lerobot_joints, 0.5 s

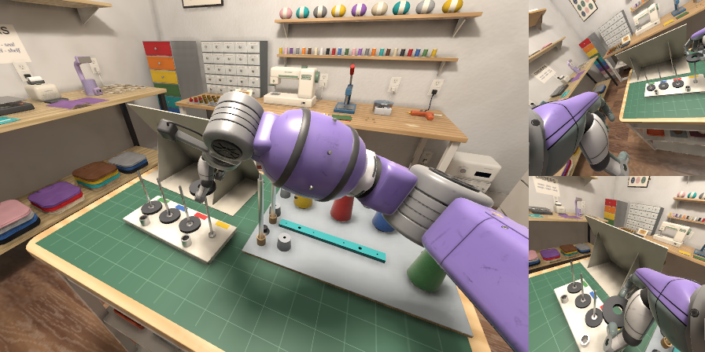R joints 111 22 -66 102 47 -84 86, 594 43 164, 6 39 -92, 99 -13 1, 32, tips 17 15 110, 15 79 110, 6 45 63, -10 43 55. L joints 159 91 -79 112 93 -98 21, 401 418 317, 0 0 -100, -100 0 0, 40, tips 15 -9 116, 15 -84 116, 7 -43 74, -10 -40 66. Torso joints 311. Base. Camera 204 -17 433, 83 -16 -54, -19 -98 0
{"right_j1.pos": 110.8, "right_j2.pos": 22.4, "right_j3.pos": -66.3, "right_j4.pos": 101.5, "right_j5.pos": 46.6, "right_j6.pos": -83.8, "right_j7.pos": 85.9, "right_grip.pos": 33, "right_thumb_x.pos": 16.5, "right_thumb_y.pos": 14.7, "right_thumb_z.pos": 109.5, "right_index_x.pos": 15.4, "right_index_y.pos": 78.8, "right_index_z.pos": 110.3, "right_middle_x.pos": 6.1, "right_middle_y.pos": 44.6, "right_middle_z.pos": 62.6, "right_ring_x.pos": -10.2, "right_ring_y.pos": 43.0, "right_ring_z.pos": 55.3, "left_j1.pos": 158.7, "left_j2.pos": 91.5, "left_j3.pos": -79.5, "left_j4.pos": 111.7, "left_j5.pos": 93.2, "left_j6.pos": -97.7, "left_j7.pos": 20.6, "left_grip.pos": 41, "left_thumb_x.pos": 14.9, "left_thumb_y.pos": -9.4, "left_thumb_z.pos": 115.6, "left_index_x.pos": 15.0, "left_index_y.pos": -84.5, "left_index_z.pos": 116.2, "left_middle_x.pos": 6.6, "left_middle_y.pos": -43.4, "left_middle_z.pos": 74.2, "left_ring_x.pos": -10.3, "left_ring_y.pos": -40.0, "left_ring_z.pos": 65.9, "t1.pos": 311.1, "forward.pos": 0.0, "left.pos": 0.0, "turn_left.pos": 0.0}

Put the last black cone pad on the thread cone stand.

{"right_j1.pos": 106.9, "right_j2.pos": 23.0, "right_j3.pos": -67.9, "right_j4.pos": 102.1, "right_j5.pos": 42.7, "right_j6.pos": -81.3, "right_j7.pos": 87.0, "right_grip.pos": 18, "right_thumb_x.pos": 16.2, "right_thumb_y.pos": 21.5, "right_thumb_z.pos": 108.6, "right_index_x.pos": 16.4, "right_index_y.pos": 72.7, "right_index_z.pos": 109.2, "right_middle_x.pos": 6.1, "right_middle_y.pos": 44.7, "right_middle_z.pos": 62.6, "right_ring_x.pos": -10.2, "right_ring_y.pos": 42.6, "right_ring_z.pos": 55.6, "left_j1.pos": 158.7, "left_j2.pos": 91.5, "left_j3.pos": -79.5, "left_j4.pos": 111.7, "left_j5.pos": 93.2, "left_j6.pos": -97.7, "left_j7.pos": 20.6, "left_grip.pos": 41, "left_thumb_x.pos": 15.2, "left_thumb_y.pos": -9.2, "left_thumb_z.pos": 115.0, "left_index_x.pos": 15.0, "left_index_y.pos": -84.6, "left_index_z.pos": 116.3, "left_middle_x.pos": 6.6, "left_middle_y.pos": -43.4, "left_middle_z.pos": 74.3, "left_ring_x.pos": -10.3, "left_ring_y.pos": -39.9, "left_ring_z.pos": 65.4, "t1.pos": 311.1, "forward.pos": -0.2, "left.pos": -0.1, "turn_left.pos": 0.0}
